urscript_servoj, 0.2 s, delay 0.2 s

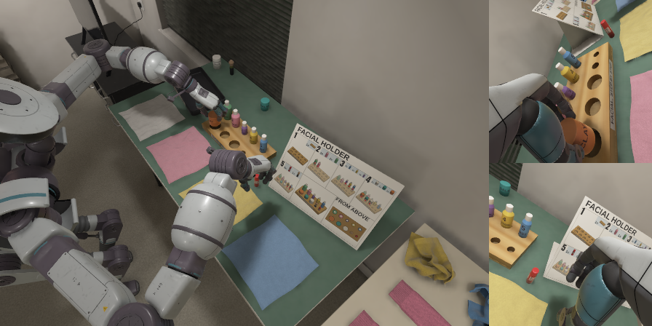R joints 135 65 -86 109 -103 69 -144, 773 -298 186, 0 0 -100, 98 20 0, 48, tips 21 24 153, 30 92 154, 6 92 155. L joints 123 55 -83 112 69 -58 13, 784 165 105, 20 12 -97, -70 71 -6, 45, tips 22 -24 153, 30 -89 155, 6 -91 155. Torso joints 281. Base. Camera 506 -806 1054, 25 55 -80, 91 -42 -1
servoj([2.3521, 1.1260, -1.4974, 1.9066, -1.8034, 1.2081, -2.5137]) # right
rq_move(152) # right
set_thumb([0.021, 0.024, 0.153]) # right
set_index([0.030, 0.092, 0.154]) # right
set_middle([0.006, 0.092, 0.155]) # right
servoj([2.1546, 0.9618, -1.4437, 1.9539, 1.2120, -1.0172, 0.2211]) # left
rq_move(158) # left
set_thumb([0.022, -0.024, 0.153]) # left
set_index([0.030, -0.089, 0.155]) # left
set_middle([0.006, -0.091, 0.155]) # left
set_torso([0.281])
set_base([0.000, 0.000, 0.0000])

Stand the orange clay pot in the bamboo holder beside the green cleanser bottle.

servoj([2.1379, 0.9633, -1.4466, 1.9562, 1.1939, -1.0056, 0.2253]) # left
rq_move(189) # left
set_thumb([0.022, -0.041, 0.150]) # left
set_index([0.030, -0.078, 0.153]) # left
set_middle([0.006, -0.086, 0.153]) # left
set_base([0.000, 0.000, 0.0003])
